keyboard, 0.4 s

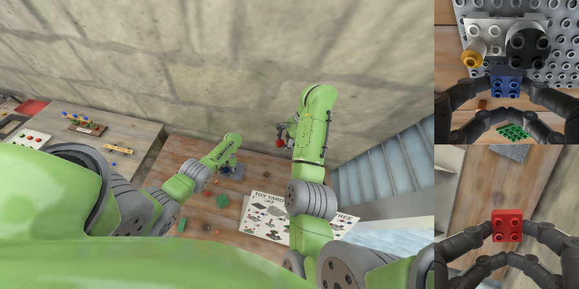R 311 557 361, 0 100 0, -11 0 99, 25, tips 18 -20 146, 18 21 146, -18 5 141, -18 -5 141. L 51 853 331, -11 94 -32, 96 1 -29, 25, tips 18 19 146, 18 -22 146, -18 -5 141, -18 5 141. Base. Camera 896, 0 85 53, 100 0 0

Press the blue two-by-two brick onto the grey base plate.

R> x15 L> f5 w3 q1 x15
